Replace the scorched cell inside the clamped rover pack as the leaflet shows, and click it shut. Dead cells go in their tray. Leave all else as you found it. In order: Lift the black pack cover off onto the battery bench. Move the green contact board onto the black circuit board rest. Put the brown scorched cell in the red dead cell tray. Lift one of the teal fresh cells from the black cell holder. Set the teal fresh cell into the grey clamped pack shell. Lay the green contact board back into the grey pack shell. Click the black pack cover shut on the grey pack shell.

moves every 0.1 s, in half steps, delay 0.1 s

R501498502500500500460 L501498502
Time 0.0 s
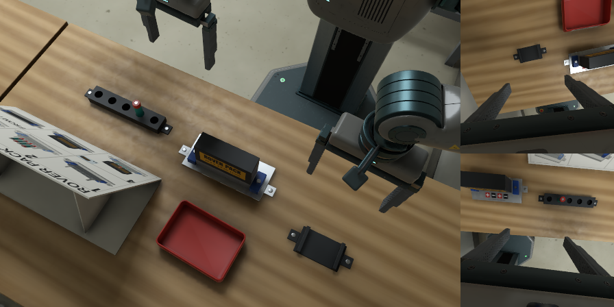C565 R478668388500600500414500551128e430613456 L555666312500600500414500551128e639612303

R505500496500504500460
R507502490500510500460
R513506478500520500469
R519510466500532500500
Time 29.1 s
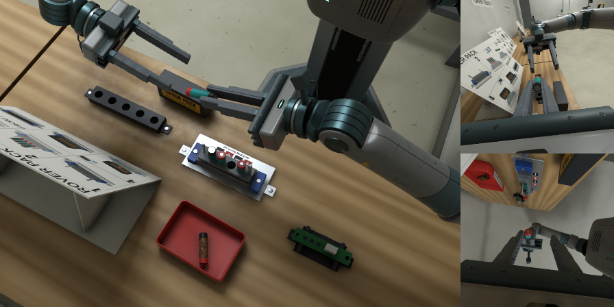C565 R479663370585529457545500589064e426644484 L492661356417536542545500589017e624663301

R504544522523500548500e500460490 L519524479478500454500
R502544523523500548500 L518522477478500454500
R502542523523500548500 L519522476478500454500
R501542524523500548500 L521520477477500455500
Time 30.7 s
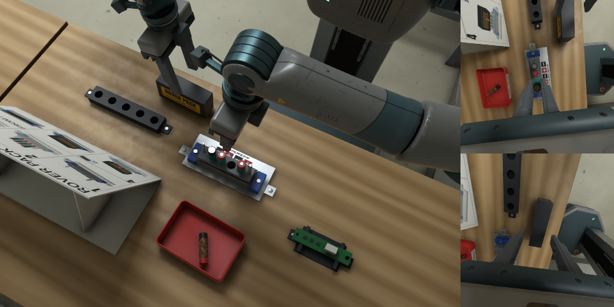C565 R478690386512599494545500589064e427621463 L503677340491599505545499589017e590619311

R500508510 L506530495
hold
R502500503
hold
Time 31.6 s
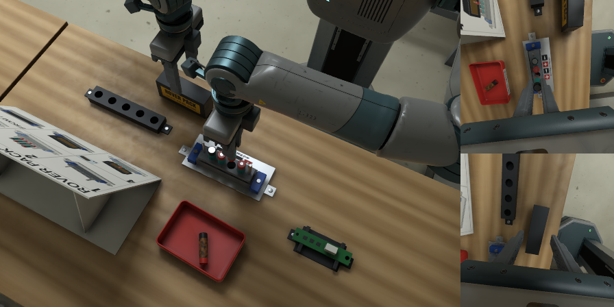C565 R478692388500600500545500589064e428618456 L504683339500600500545500589017e586620313

L501544502
L504542502
L504534502
L503524500
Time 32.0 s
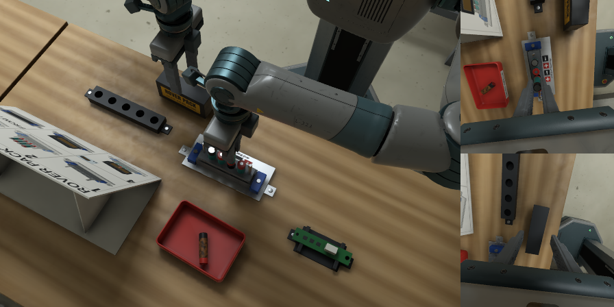C565 R478692388500600500545500589064e428618456 L504690339500600500545500589017e585624313

L503516500
L503510500
hold
hold
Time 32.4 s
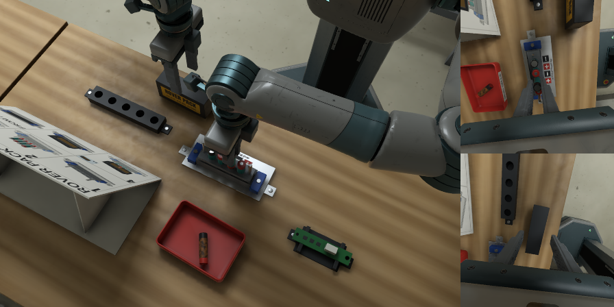C565 R478692388500600500545500589064e428618456 L504694339500600500545500589017e585626312

hold
hold
L503516500
L501532502
L503540500e494522499
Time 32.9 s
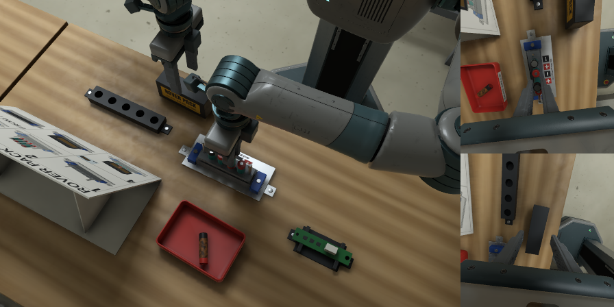C565 R478692388500600500545500589064e428618456 L504694339500600500545500589017e585627312

L503536500500500500521e497514500
Le497512500
L502510503
hold
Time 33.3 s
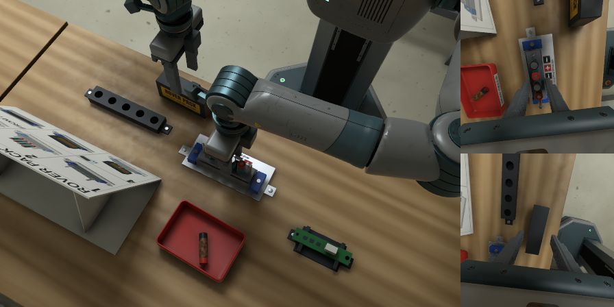C565 R478692388500600500545500589064e428618456 L504700339500600500545500589038e585629312

L503498500
L503484500
L503464500
L504438499
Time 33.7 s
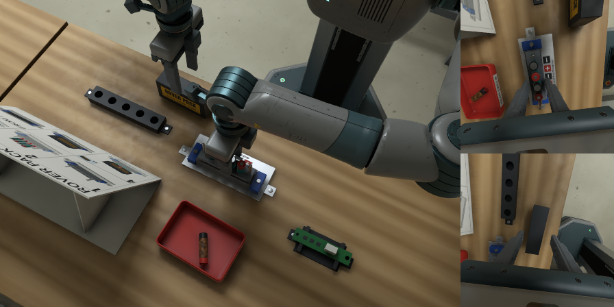C565 R478692388500600500545500589064e428618456 L504700339500600500545500589038e585630312

L509422496
L524434482
L544458465500500500510e541480485
L567490443e569492472
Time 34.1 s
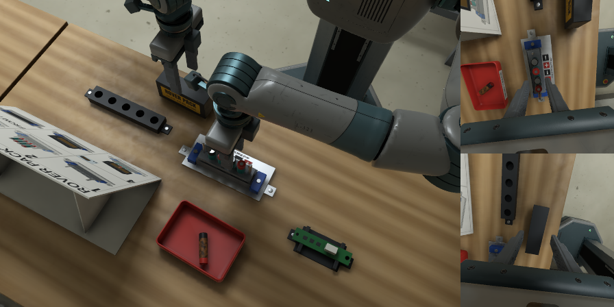C565 R478692388500600500545500589064e428618456 L505690338500600500545500589038e587624312

L584510425e585508464
L597522416e602522460
L603528414e604526463
L606530412e609528466
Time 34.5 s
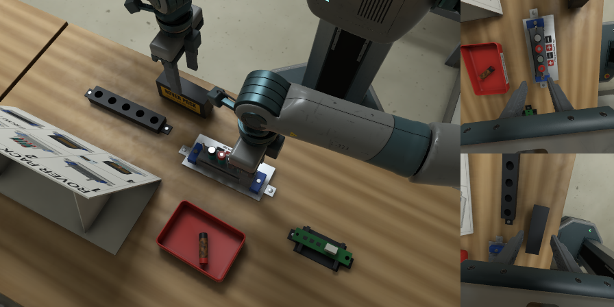C565 R478692388500600500545500589064e428618456 L517690328500600500545500589048e599624306

L606530412e609528472
L605530410e608526478
L605530410e607526483
L602530412e603524488
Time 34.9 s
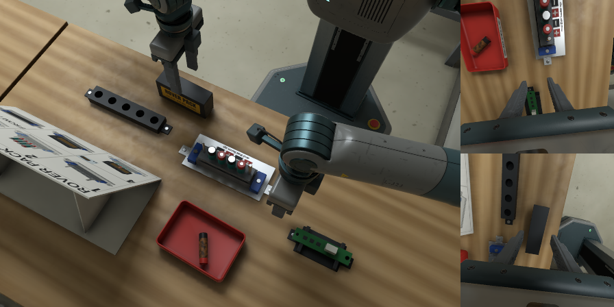C565 R478692388500600500545500589064e428618456 L533695313500600500545500589048e618628301

L597528419
L580522433
L559516452
L537508473
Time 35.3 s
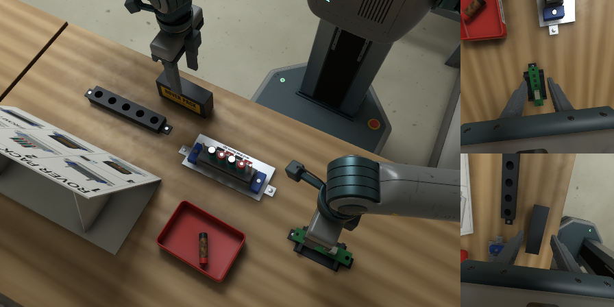C565 R478692388500600500545500589064e428618456 L548700299499600501545500589048e633632299

hold
L508500497
hold
hold
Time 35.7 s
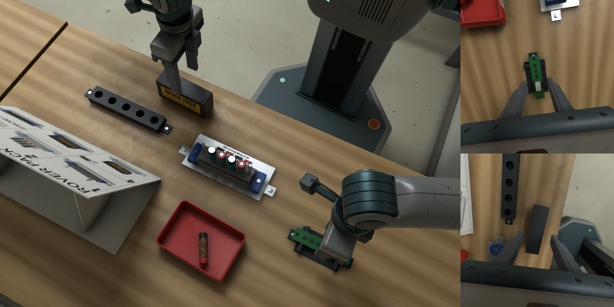C565 R478692388500600500545500589064e428618456 L552701296500600500545500589048e637633299

R498514501500504500500 L501508502
R498532501500508500500 L503520500500498500500
R497562502500510500500e496526491 L503540500
R498582501 L503554500
R498580501 L501554502
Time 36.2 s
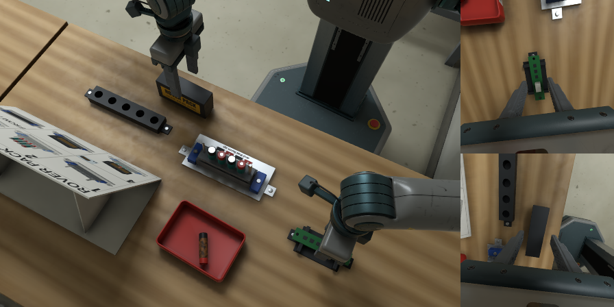C565 R477697388500600500548500588064e428620456 L552704296500600500545500589048e637635299

R500564500 L501544502
R501538502 L501526502
L501512502
hold
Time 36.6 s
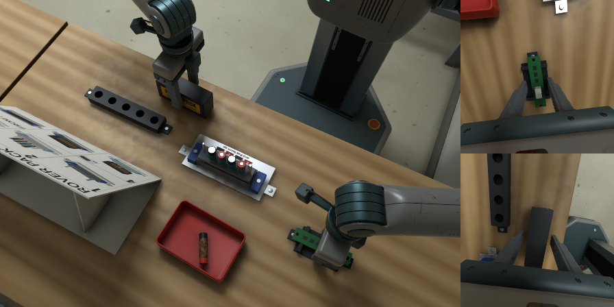C565 R477708388500600501549499587064e427625454 L552712295500600500545500589048e637639299

R501500502500502500460 L501500502500500500460
R501498502500502500460 L501498502500500500460
R501498502500500500460 L501498502500500500460
R501498502500500500490 L501498502500500500490
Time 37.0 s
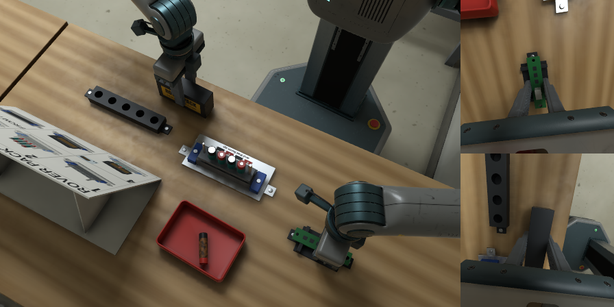C565 R477709388500600500550500587040e427626454 L552713296500600500545500589027e637639299

R501496502500500500490 L501494502500500500490
R503482500500500500490 L501478502500500500490
R502460499 L500456503
R500426497 L493422508e490456503
R498394494498498501500e510448507 L481396519
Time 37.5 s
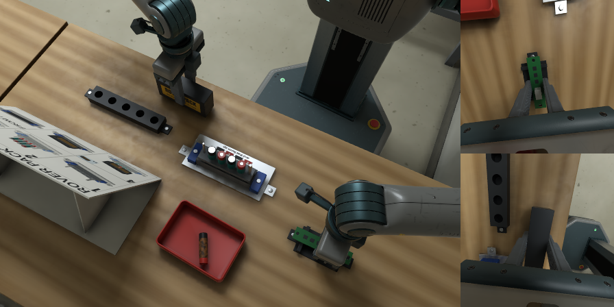C565 R477707388501600500550499587040e427625455 L552710296500600501545499589027e637638299

R494376489501494502500e514438502 L457396539
R493374483501492502500e515438497 L432412563
R493396480500492500500e514452492 L411438581
R494422482500494500500 L395456593
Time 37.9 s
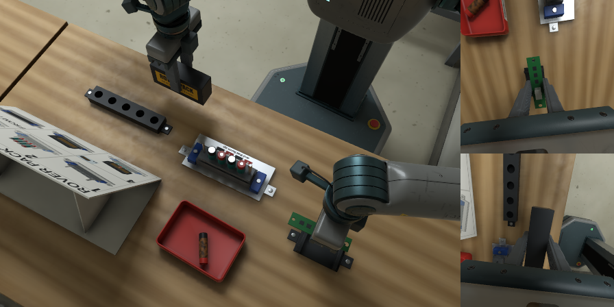C565 R476689386500600500548500588040e429616456 L546695301500600500545500589027e632629300

R497454490500496500500 L389468599
R499476496 L386472602
L386472602e371478533
L386472602e373480539
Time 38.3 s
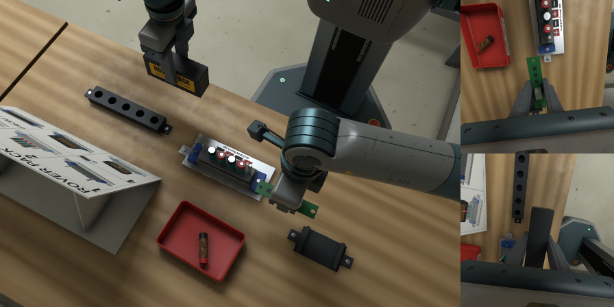C565 R475680384500600500545500589040e430612455 L529689316501600500545499590027e613625303

L389474602e377478546
L394480598498502501500
L411500581
L432522563
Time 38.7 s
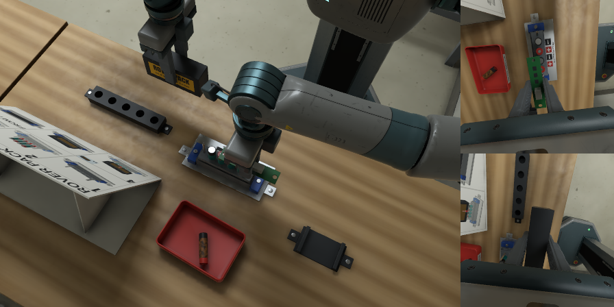C565 R475680384500600500545500589040e430612455 L511685332501600500545499589027e593621310

L460540540
L480546520
L494534509501500502500
hold
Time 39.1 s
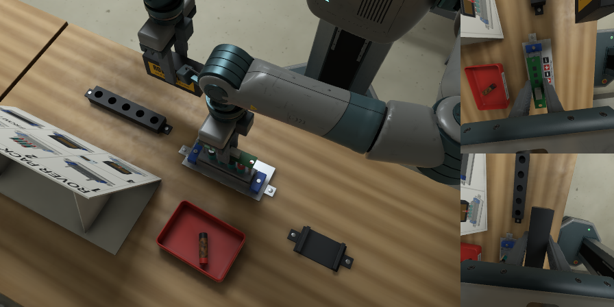C565 R475680383500600500545500589040e430612455 L502690340501600500545500589027e583623314

hold
hold
L503500500
hold
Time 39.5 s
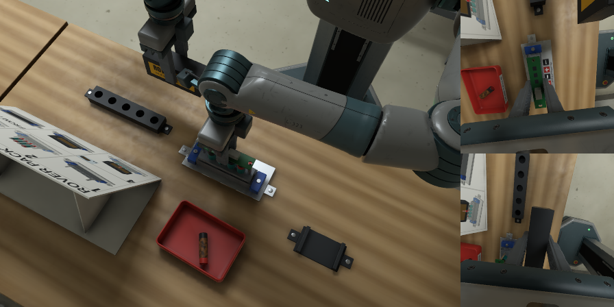C565 R475679384500600500545500589040e430612455 L502693340500600500545500589027e583625314

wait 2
L503500500
L503504500
L504508499
L506510501
L504508502
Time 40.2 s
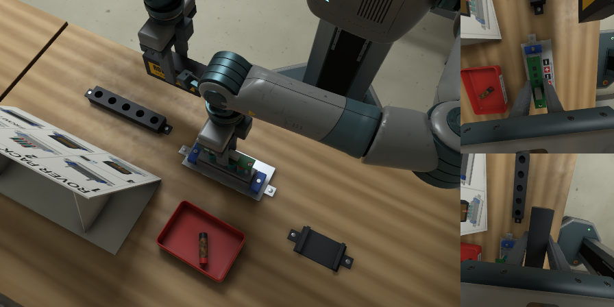C565 R475680384500600500545500589040e430612455 L502693340500600500545500589027e583626314

hold
hold
hold
hold
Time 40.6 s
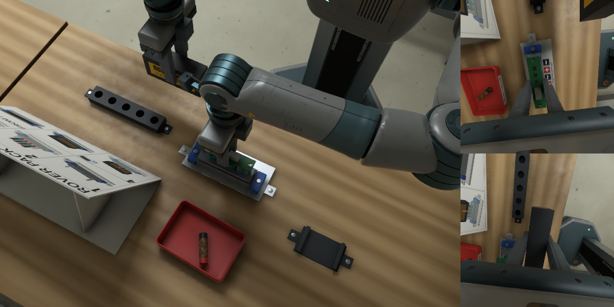C565 R475680384500600500545500589040e430612455 L502695340500600500545500589027e583626314

L503502500
L503508500
L503510500
L503510500500500500521
L503506500
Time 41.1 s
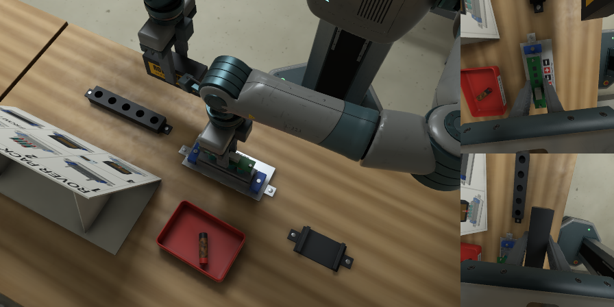C565 R475680383500600500545500589040e430612455 L502696340500600500545500589027e583627313

hold
hold
L503496500
L503484500
L503466500
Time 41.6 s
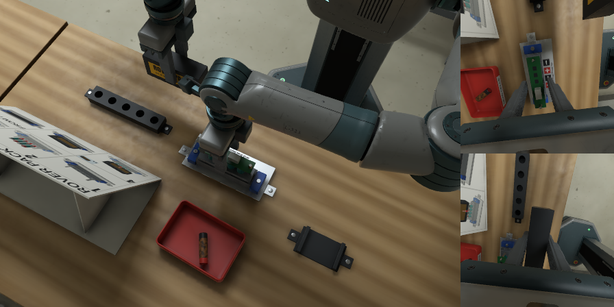C565 R475680384500600500545500589040e430612455 L502697340501600500545500589048e583628313

L509440498e505466504
R504496499 L516424495e514454502
R512496486 L542428486e537458490
R525494467 L567444476e565468477
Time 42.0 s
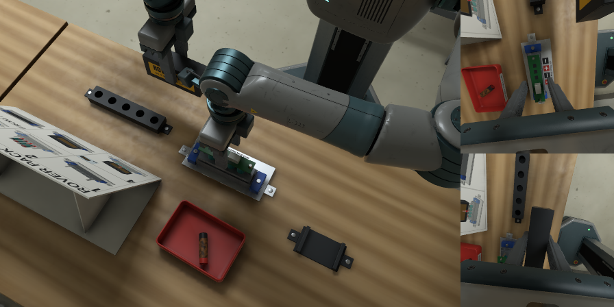C565 R475679383500600500545500589040e430612455 L503690340501600500545500589048e584623314

R545492437 L595462464
R562490409 L615472457
R575488390e547472371 L627476453500500500500
R582486382e556472364 L630478454
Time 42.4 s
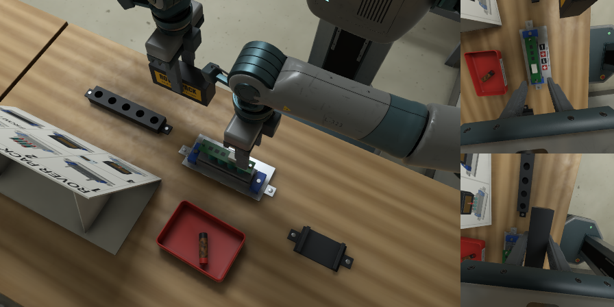C565 R480679375500600500545500589040e433609445 L515682335500600500545500589048e596619309

R584486378e565474365 L630476454
R584486381e569480372 L630478454
R578492387 L627478453
R570500399 L620482456
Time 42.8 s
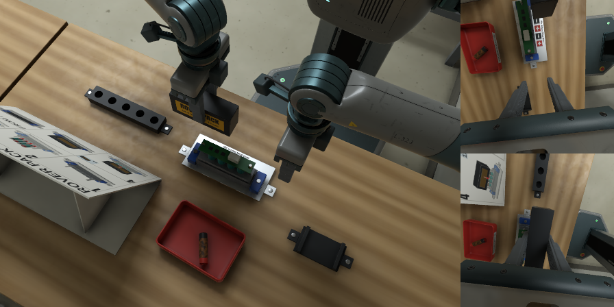C565 R492677356500600501545499589040e442605423 L535679327499600500545501589048e617618303

R553512424 L597484466
R533522451 L571488478
R517530475 L540492487
R507536490
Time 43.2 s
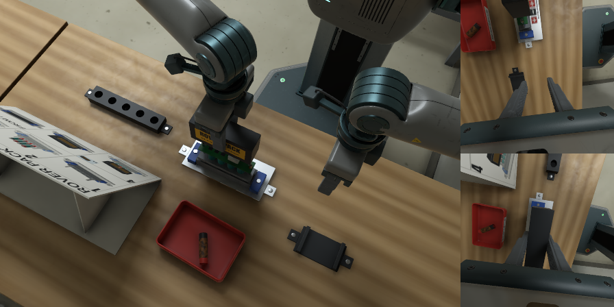C565 R502678342500600501545499589040e450605409 L552676320499600500545500589048e634619302

R503538498
R503540500498498501500
R502548503496498501500
R502554506493500500500
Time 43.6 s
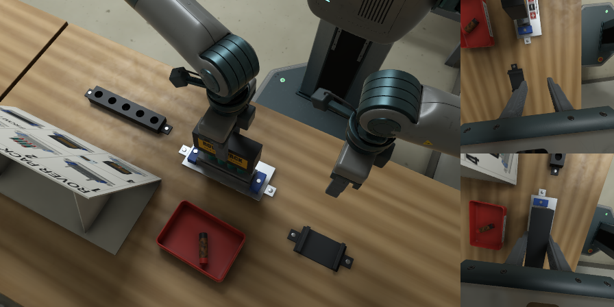C565 R503685340500600500545500589040e451608407 L554676319500600500545500589048e637619302

R500554507491500502500e486524505
R499550508491500502500
R499534506493500500500
hold
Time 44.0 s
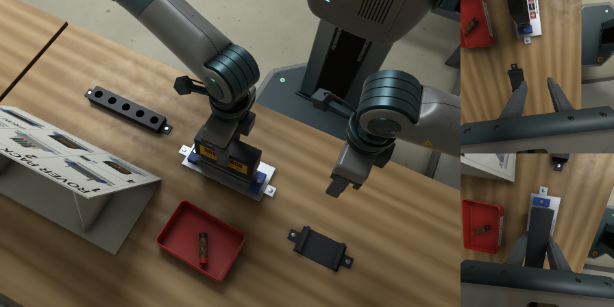C565 R503693341499600496545504589040e449612407 L554676319500600500545500589048e637619302

hold
hold
hold
hold
hold
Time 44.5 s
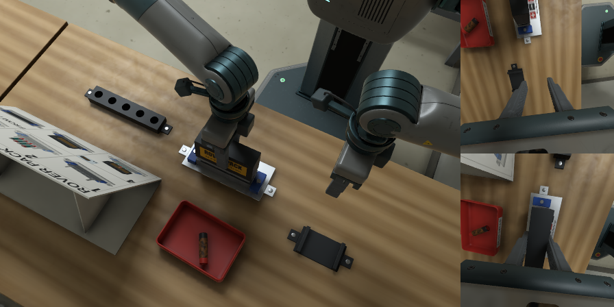C565 R503696341499600494545505589040e448613408 L554676319500600500545500589048e637619302

R500498503
R498498504 L500498503
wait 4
R501500502
R501504502
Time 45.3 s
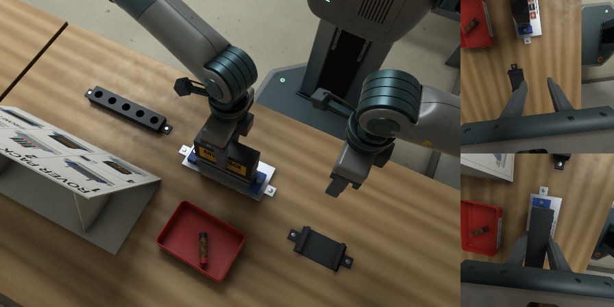C565 R502696341499600494545505589040e448614408 L554676319500600500545500589048e636619302

R501506502
R501506502
R502504499
R502502496501500502500
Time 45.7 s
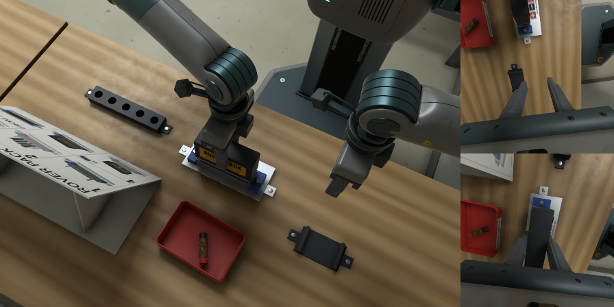C565 R502697341499600494545505589040e448614408 L554676319500600500545500589048e636619302

R502502496507500500500
R500504497512500499500
R500504500
hold
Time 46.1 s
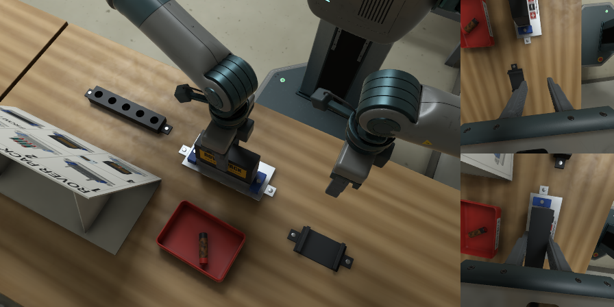C565 R502698340499600498545502589040e449615406 L554676319500600500545500589048e636619302

hold
hold
R501504502
R501510502
R501518502
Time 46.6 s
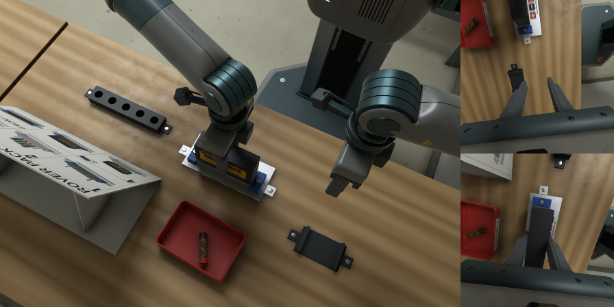C565 R502699340500600500545500589040e449615405 L554676319500600500545500589048e636619302

R501520502
R500524503500500500500
R500528503
R500530503
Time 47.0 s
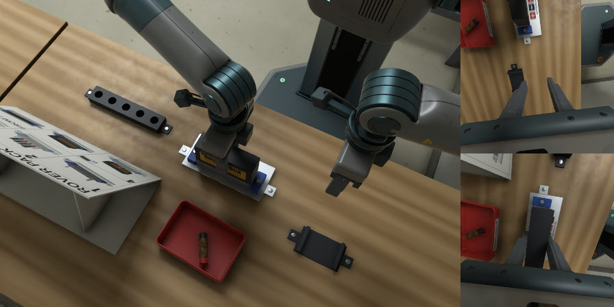C565 R502700340500600500545500589040e449616404 L554676320500600500545500589048e636619301

R501528502
R501520502
R501510502
R501502502
